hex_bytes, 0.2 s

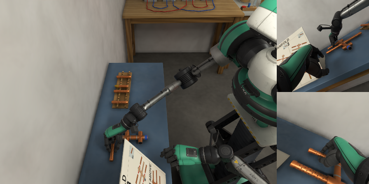R -150 817 477, -13 92 -37, -99 -15 -1, 4, tips 16 31 124, 16 56 126, 7 45 63, -10 43 56, -22 42 51. L 99 762 403, -54 83 13, 84 54 -3, 29, tips 15 -16 124, 15 -76 126, 6 -44 74, -10 -40 66, -21 -39 60. Base. Camera 837, -2 69 72, 100 3 0

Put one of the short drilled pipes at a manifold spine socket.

7B68027E47F6800807FFF800800800800800800800800800800800800800800800800800800800800800B40800800800800800800800800800800800800800800800800800800
